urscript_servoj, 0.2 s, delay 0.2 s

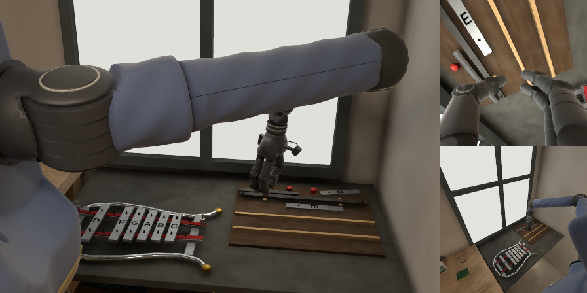R joints 100 60 -117 93 -69 8 -29, 750 -513 104, -1 9 -100, -88 48 5, 29, tips 0 -27 177, 15 25 178, -15 26 178. Torso joints 757. Base. Camera -580 -538 827, 90 11 -41, 13 -99 2
servoj([1.7438, 1.0504, -2.0403, 1.6247, -1.2063, 0.1465, -0.5005])
rq_move(206)
set_thumb([0.000, -0.027, 0.177])
set_index([0.015, 0.025, 0.178])
set_middle([-0.015, 0.026, 0.178])
set_torso([0.757])
set_base([0.000, 0.000, 0.0000])

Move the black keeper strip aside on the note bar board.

servoj([1.7669, 0.9732, -2.1356, 1.3770, -1.1868, 0.1956, -1.0324])
set_base([0.000, 0.000, -0.0003])
